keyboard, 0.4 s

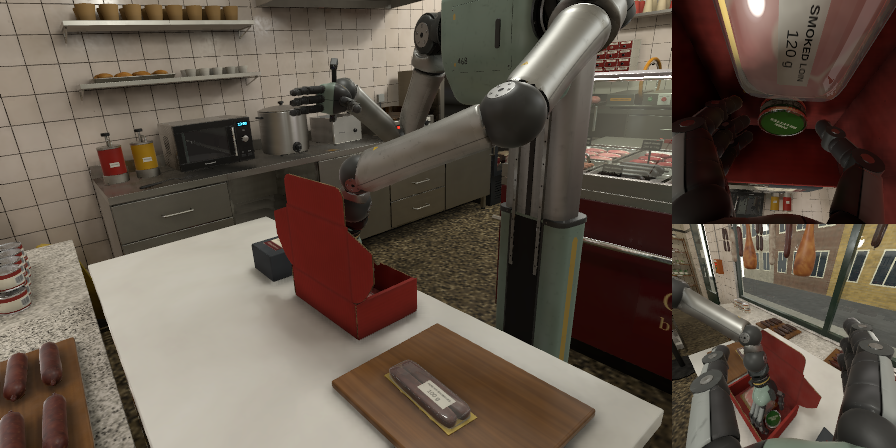R -30 64 1005, -19 7 -98, -97 -16 17, 126, tips 0 -75 145, 23 74 147, 0 74 147, -23 74 147. L -40 461 897, -23 91 34, -82 0 -57, 77, tips 0 47 145, 23 -55 146, 0 -48 146, -23 -45 146. Base. Camera 1354, -3 33 94, 100 8 0

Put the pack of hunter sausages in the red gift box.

L> d12 r66 s8 k2 q1 j1 index 0 10 0 middle 0 2 0
